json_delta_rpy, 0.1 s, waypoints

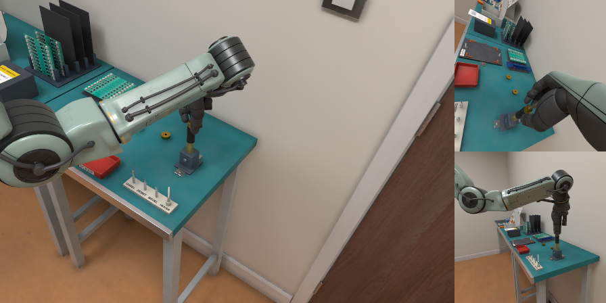R 614 -300 152, -1 0 -100, 83 56 0, 24, tips 20 34 149, 31 78 150, 8 77 150, -13 48 79. Camera -31 -483 702, 72 10 -69, 25 -96 13

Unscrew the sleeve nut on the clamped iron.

{"arm": {"position": {"x": 0.9, "y": 0.4, "z": -0.8}, "rotation": {"roll": -0.1, "pitch": -0.5, "yaw": -34.5}, "thumb": {"thumb_x": 0.0, "thumb_y": 0.6, "thumb_z": -0.1}, "index": {"index_x": -0.1, "index_y": -0.1, "index_z": 0.0}, "middle": {"middle_x": -0.7, "middle_y": -0.2, "middle_z": -1.0}, "ring": {"ring_x": 0.0, "ring_y": 0.1, "ring_z": 0.2}}}
